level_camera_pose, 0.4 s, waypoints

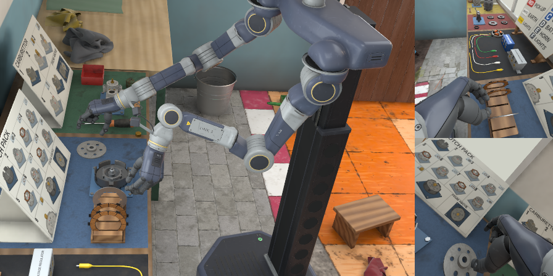R -295 1140 1570, -38 92 -10, -89 -40 -23, 47, tips 15 4 124, 15 89 124, 6 44 74, -10 40 66, -21 39 60. L -120 1079 1228, -57 82 12, -25 -31 92, 13, tips 15 -33 124, 24 -61 125, 6 -61 125, -10 -40 66, -21 -39 59. Base. Camera 1233, 6 59 81, 99 -10 0
R426785642462592490411460477047t500500500i500500500m500500500r500500500l500500500 L470770557443582512475469592013t500500500i500500500m500500500r500500500l500500500 B500500500

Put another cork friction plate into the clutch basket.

R426785643463592490411461477048r500500499l500501500 L468773549448586499487494599013 B501500500
